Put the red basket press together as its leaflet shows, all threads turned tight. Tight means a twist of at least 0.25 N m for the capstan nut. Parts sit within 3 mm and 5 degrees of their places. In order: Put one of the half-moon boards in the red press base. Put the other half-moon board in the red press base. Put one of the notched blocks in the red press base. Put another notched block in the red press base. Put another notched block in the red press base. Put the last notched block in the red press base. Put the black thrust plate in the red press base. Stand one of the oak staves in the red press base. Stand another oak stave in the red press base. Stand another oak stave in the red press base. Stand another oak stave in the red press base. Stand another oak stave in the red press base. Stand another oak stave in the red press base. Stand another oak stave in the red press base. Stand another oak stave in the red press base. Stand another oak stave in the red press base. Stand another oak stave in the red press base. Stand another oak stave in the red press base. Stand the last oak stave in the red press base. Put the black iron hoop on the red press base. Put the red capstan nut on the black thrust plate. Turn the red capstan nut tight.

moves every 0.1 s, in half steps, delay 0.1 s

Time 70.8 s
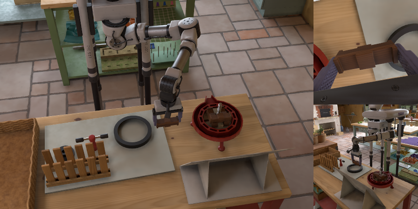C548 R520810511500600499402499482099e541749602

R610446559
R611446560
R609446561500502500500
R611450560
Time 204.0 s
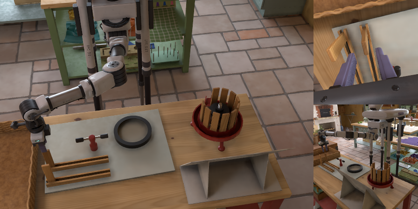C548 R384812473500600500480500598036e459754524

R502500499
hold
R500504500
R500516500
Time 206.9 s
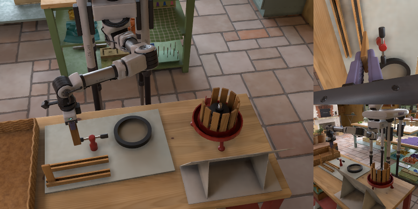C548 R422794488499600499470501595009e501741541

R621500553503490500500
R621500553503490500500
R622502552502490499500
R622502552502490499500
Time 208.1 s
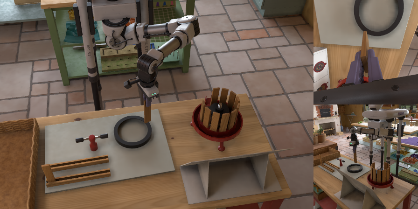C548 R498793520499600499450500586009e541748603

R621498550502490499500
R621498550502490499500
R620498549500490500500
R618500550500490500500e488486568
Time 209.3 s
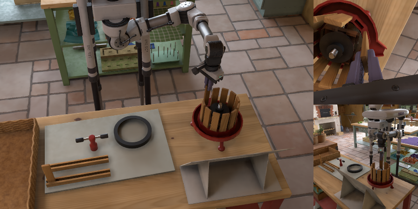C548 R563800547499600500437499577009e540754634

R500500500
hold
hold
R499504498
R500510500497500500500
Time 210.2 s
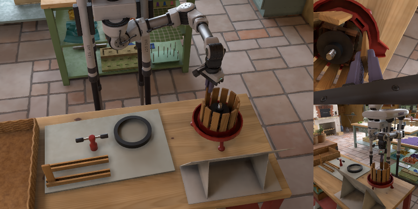C548 R563803547500600499437500577009e540756635

R500512500
R500516500
R502514499
R500510500
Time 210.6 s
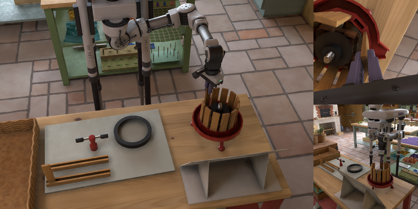C548 R563806547500600499437500578009e540757635

R500510500
R500512500
R502512499
R500512500
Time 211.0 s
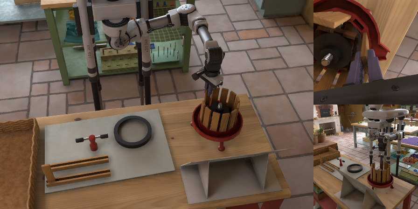C548 R563808547500600499437500578009e540758635

R499512498
R500512500
R500510500
hold
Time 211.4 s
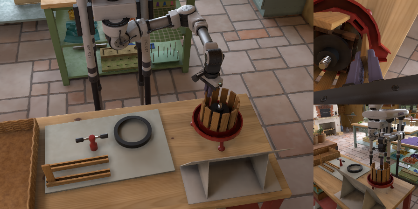C548 R563810547500600499437500577009e540759635

hold
R500500500
hold
hold
hold
R500500500500500500517
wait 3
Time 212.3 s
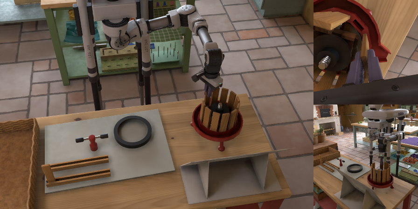C548 R563810547500600499437501577020e540759636

hold
hold
R500494500
R502472499
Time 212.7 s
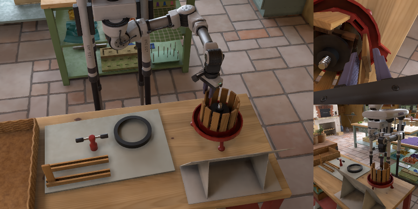C548 R563810547500600499437500577026e540759636

R498450497
R484436492
R464438482
R431452464500502500500
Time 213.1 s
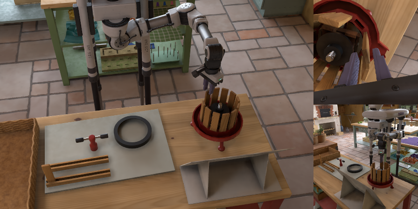C548 R561799546500600499437501577026e540753634

R405472448500506500510
R389488440500508500500
R386500439500510500500
R386506439501510502500
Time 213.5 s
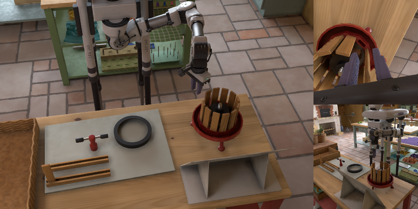C548 R541794535500600499440501580026e540749624

R385508438501510502500
R385508438500510500500
R384508439500510500500
R384508439498510501500
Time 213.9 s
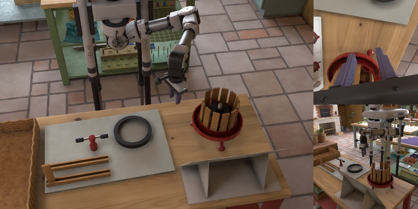C548 R516795522501600500446501584036e540746607

R385508438498510501500
R386508439500510503500
R385508438501510502500
R385508438500510500500
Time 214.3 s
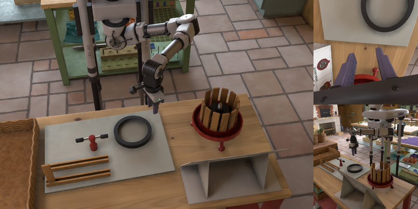C548 R492797509500600500453500588036e536744586

R385508438498510501500
R385508438498510501500
R385508438498510501500
R385506438498510501500
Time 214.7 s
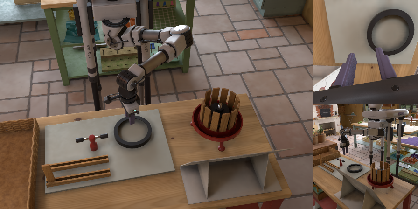C548 R467799496500600500459500591036e524743564

R385506438498510501500
R385508438500512500500
R385508438500510500500
R387508437498510501500
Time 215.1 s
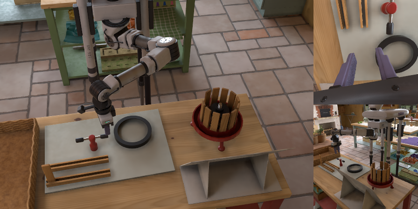C548 R443801484500600501466499594036e506745544

R387508437498510501500
R385508438498510501500
R384508436498510501500
R386510435497510500500
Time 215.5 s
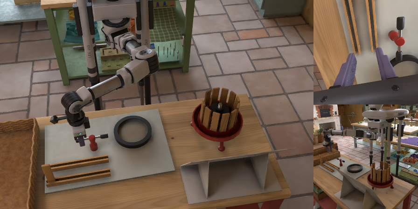C548 R418802471499600501473499596036e483748530

R388514438497510500500
R392524440498508501500
R407530447498506501500
R436538463
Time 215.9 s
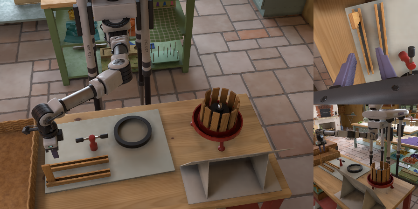C548 R395806459499600501479499598036e455754524

R463536477
R489524488
hold
R502500499
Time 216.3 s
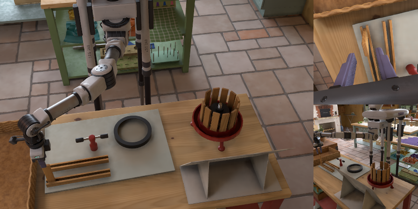C548 R388812455499600500480500598036e448758523

hold
R500504500
R502520499
R502534499
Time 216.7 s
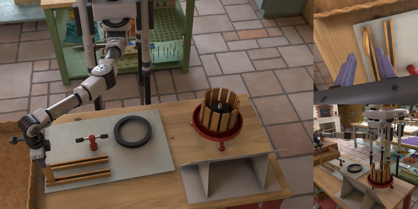C548 R388813455499600500480500598036e448758523

R502544499
R500546500
R501544502
R500534500500500500464
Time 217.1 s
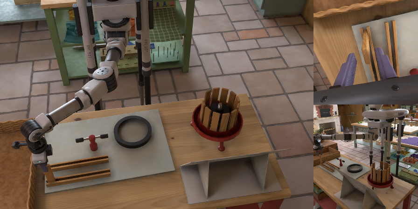C548 R388822455499600500480500598036e449763522

R500518500
hold
hold
hold
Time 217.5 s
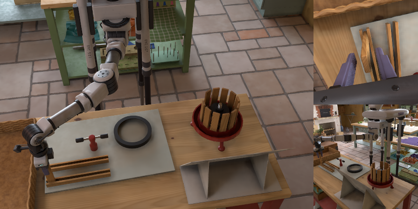C548 R388825455499600500480500598032e449764522

hold
hold
hold
R500492500
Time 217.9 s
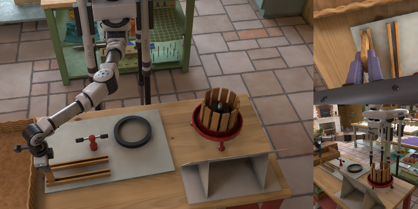C548 R388825455499600500480500598009e449764522

R500470500
R507444502
R521426512500498500500
R544422523502496499500
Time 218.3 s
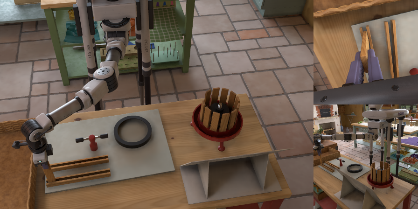C548 R390815455499600499480500598009e452759523

R576430539502492499500
R598442550501486502500
R613452556501482502500
R615460559502480499500
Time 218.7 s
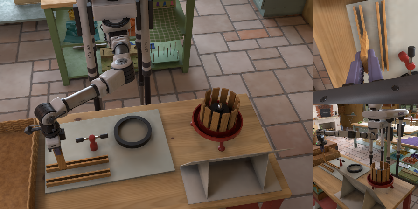C548 R408802464499600499471501596009e475749527

R615466559502478499500
R615470559503478500500
R615470559503478500500
R615468559502478499500
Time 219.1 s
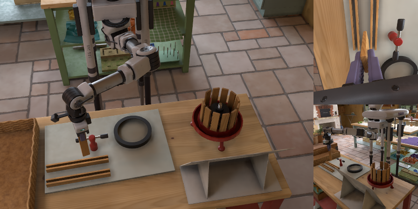C548 R432795477499600499456500590009e499742540

R617468558502478499500
R618468560503478500500e586490581
R615468559503478500500e583510580
R615468559502478499500e576510583
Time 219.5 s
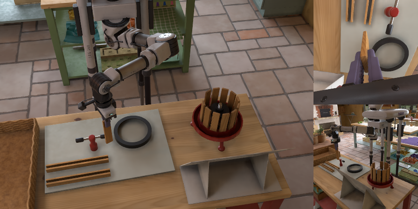C548 R457788489499600499443500582009e518740557

R617468558502478499500
R617468558502478499500
R617468558501478502500
R616468557501478502500
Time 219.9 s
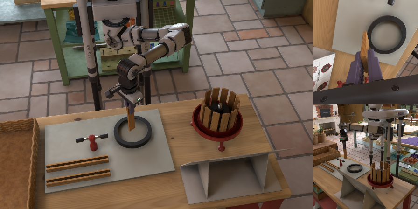C548 R481781501499600499430500572009e530740576

R616468557502478499500
R614468558502480499500
R614468558502480499500e516484593
R614468558500478500500e509484590
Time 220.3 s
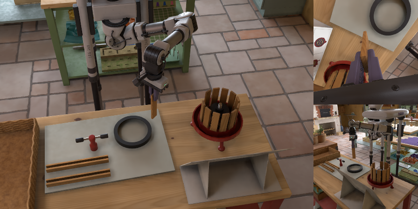C548 R505775513499600500420500561009e536738596

R614468558500478500500e506490582
R614468558500478500500
R616468557502478499500
R614472558502480499500
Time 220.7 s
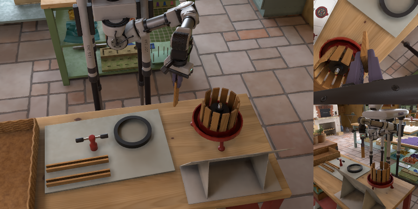C548 R530768525499600499412499547009e537737612

R614480558502482499500
R610494556499484498500
R593516546500488500500
R569544534
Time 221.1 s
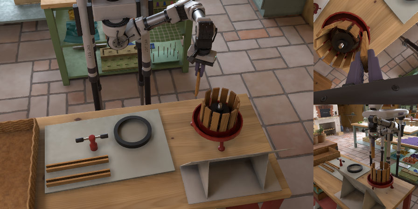C548 R552767536499600499407499536009e537739621

R537576517502498499500
R514602505
R502614499
R499612498
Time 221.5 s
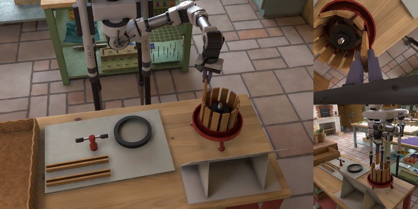C548 R557786539499600500406499535009e540749625

R498590501
R498560501
R499528498
hold
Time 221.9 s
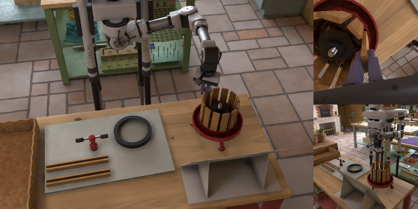C548 R557800539499600500406500535009e541756627

R500500500
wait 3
R500502500
R500508500499500498500
R500512500
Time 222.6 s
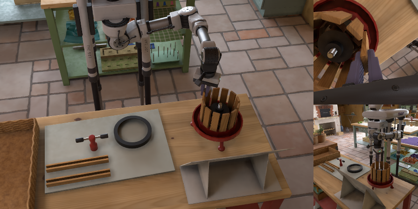C548 R557801539500600500406500535009e541756627

R501512502
R501510502
R500510500
R500512500
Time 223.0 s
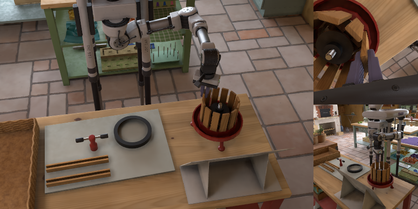C548 R557803539500600499406500535009e542757628

R500512500
R500512500
R500512500
R500512500
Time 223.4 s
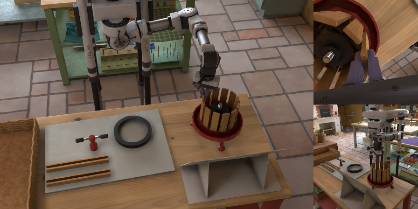C548 R557806539500600499406500535009e542759628

R500512500
R500512500
R500512500
R502510499
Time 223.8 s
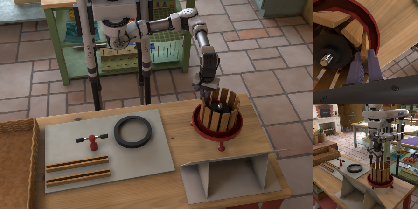C548 R557808539500600499406500535009e542760628

R502510499
R500512500
hold
hold
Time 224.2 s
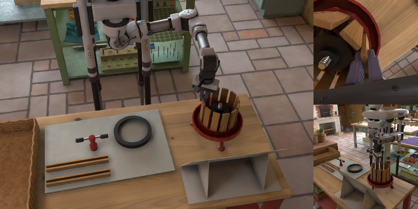C548 R557810539500600499407500535009e542761629

R501502502500500500517
hold
hold
hold
hold
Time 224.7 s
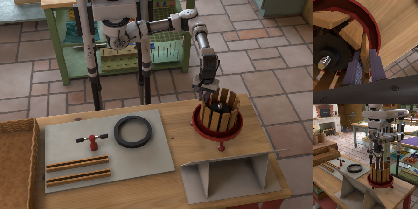C548 R557811539500600499406500535026e542761629

hold
R500496500
R500476500
R499452498
